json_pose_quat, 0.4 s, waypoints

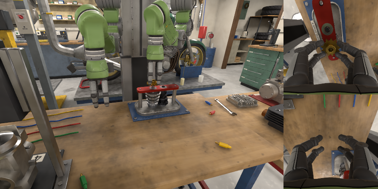R 429 -274 121, 0 0 -100, -100 1 0, 40, tips 19 -28 146, 18 28 147, -18 28 146, -18 -28 147. L 350 -46 152, 0 0 -100, 97 -24 0, 32, tips 18 23 146, 18 -25 146, -18 -22 146, -18 21 146. Base. Camera 909 -245 363, -87 22 -43, 25 97 0
{"right": {"position": [0.429, -0.274, 0.121], "rotation": [0.000, -0.705, 0.709, -0.003], "gripper": 0.040, "thumb": [0.019, -0.028, 0.146], "index": [0.018, 0.028, 0.147], "middle": [-0.018, 0.028, 0.146], "ring": [-0.018, -0.028, 0.147]}, "left": {"position": [0.350, -0.046, 0.152], "rotation": [0.001, 0.786, 0.618, 0.000], "gripper": 0.032, "thumb": [0.018, 0.023, 0.146], "index": [0.018, -0.025, 0.146], "middle": [-0.018, -0.022, 0.146], "ring": [-0.018, 0.021, 0.146]}, "base": [0.000, 0.000, 0.000]}

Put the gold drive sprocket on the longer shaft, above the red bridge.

{"right": {"position": [0.429, -0.273, 0.121], "middle": [-0.018, 0.027, 0.147], "ring": [-0.018, -0.027, 0.147]}, "left": {"position": [0.350, -0.046, 0.134], "gripper": 0.018, "thumb": [0.018, 0.002, 0.137], "index": [0.018, 0.005, 0.133], "middle": [-0.018, 0.007, 0.132], "ring": [-0.018, -0.008, 0.132]}}
